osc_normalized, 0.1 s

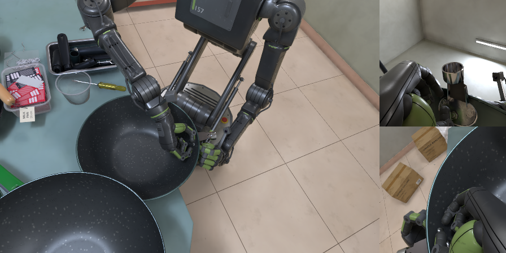R 477 172 81, -44 74 -51, 88 27 -39, 5, tips 18 33 107, 18 61 108, 6 44 74, -10 41 66, -22 39 59. L 475 173 84, 43 -76 49, -37 -64 -67, 7, tips 17 -31 107, 18 -63 108, 7 -44 75, -10 -40 66, -21 -39 59. Camera 849 244 750, -53 -15 -83, -48 86 16

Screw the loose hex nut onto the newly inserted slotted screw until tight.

[0.000, 0.000, 0.000, 0.000, 0.000, 0.000, 0.98, 0.000, 0.015, 0.000, 0.000, -0.015, -0.001, 0.000, 0.000, 0.000, 0.000, 0.000, 0.000, 0.000, 0.000, 0.000, 0.000, 0.000, 0.000, 0.000, 0.000, 0.000, 0.93, -0.001, -0.019, 0.000, 0.004, 0.020, 0.000, 0.000, 0.000, 0.000, 0.000, 0.000, 0.000, 0.000, 0.000, 0.000]
